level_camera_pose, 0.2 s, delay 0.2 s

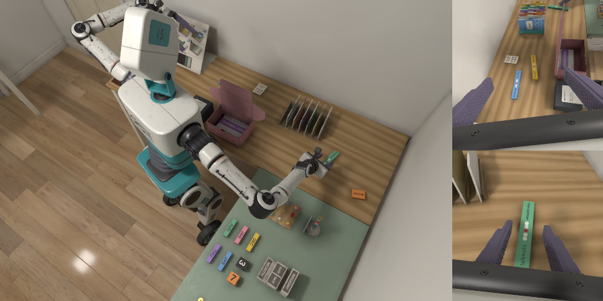R 402 1322 722, 58 64 50, 65 0 -76, 56. L -257 998 1256, 73 64 -24, -31 0 -95, 128. Base. Camera 1382, -5 86 52, 100 6 0
R601830431558564550565500424056 L436749564573564476469500405128 B500500500

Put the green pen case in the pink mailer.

R605839434558564550565500424056
